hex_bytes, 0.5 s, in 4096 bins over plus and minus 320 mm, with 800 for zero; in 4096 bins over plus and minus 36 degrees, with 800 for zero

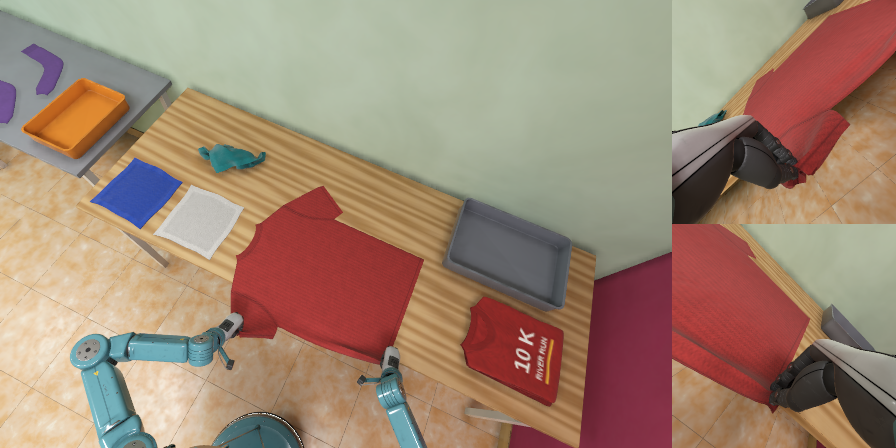R 271 1249 87, 0 100 0, 41 0 91, 0, tips 15 37 126, 22 49 125, 5 50 125. L -244 1234 184, 0 100 0, -41 -1 -91, 0, tips 16 -39 125, 22 -51 126, 5 -44 123. Base. Camera 1296, 7 90 44, 100 -8 0

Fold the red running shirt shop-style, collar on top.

7FF80B7F98388077FFFFF8008008008008008008008008007FC7E67D67C77F9801FFE8008008008008008008008008007FD800800
